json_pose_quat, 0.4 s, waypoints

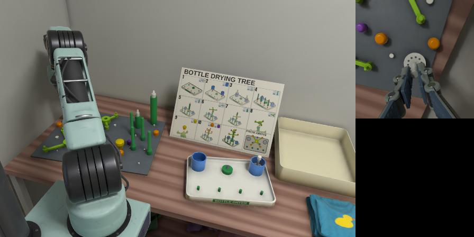R 533 435 89, 0 0 -100, -58 82 -1, 12. Base. Camera -325 -262 747, 80 19 -57, 27 -96 5
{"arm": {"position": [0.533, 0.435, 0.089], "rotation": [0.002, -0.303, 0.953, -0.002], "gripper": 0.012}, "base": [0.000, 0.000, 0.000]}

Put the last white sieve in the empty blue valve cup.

{"arm": {"position": [0.509, 0.295, 0.144], "rotation": [-0.004, -0.198, 0.980, -0.004], "gripper": 0.000}}
